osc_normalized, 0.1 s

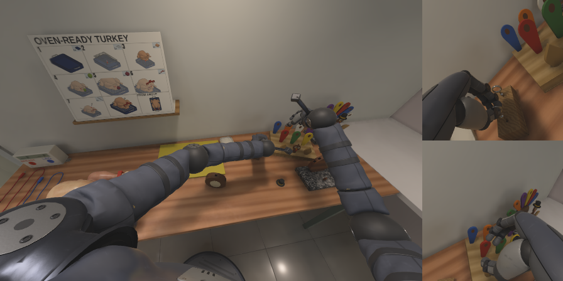R 748 -137 1120, 36 34 -87, 87 -46 18, 28, tips 15 25 124, 24 68 125, 7 68 125, -10 41 66, -21 39 59. L 717 -41 933, 26 3 -96, -96 -13 -26, 0, tips 15 -43 123, 23 -53 125, 6 -53 125, -10 -40 62, -21 -39 56. Base. Camera 126 28 1532, 65 25 -72, 35 -94 0

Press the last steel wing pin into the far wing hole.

[0.000, 0.000, 0.000, 0.000, 0.000, 0.000, 0.42, 0.000, 0.000, 0.000, 0.000, 0.000, 0.000, 0.000, 0.000, 0.000, 0.000, 0.000, 0.000, 0.000, 0.000, 0.000, -0.002, -0.001, 0.056, 0.000, 0.000, 0.000, 1.00, 0.000, 0.000, 0.000, 0.000, 0.000, 0.000, 0.000, 0.000, 0.000, 0.000, 0.001, -0.010, 0.000, 0.000, 0.000, 0.000, 0.000, 0.000]
